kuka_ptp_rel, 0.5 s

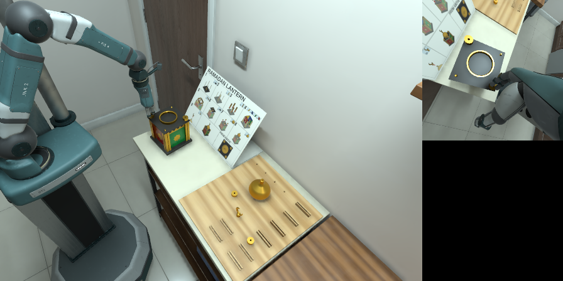R joints -91 26 108 45 124, 34 495 204, -50 33 -80, 67 -43 -60, 79, tips 15 -1 124, 24 93 126, 6 95 125. Torso joints 738. Base. Camera 826 -14 943, -43 52 -73, 75 66 3

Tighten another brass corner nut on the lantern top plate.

PTP_REL {A1 -0.55, A2 0.78, A3 -1.27, A4 0.04, A5 36.26}
GRIP(91.7)
SET_index({index_x -1.3, index_y 1.6, index_z 0.0})
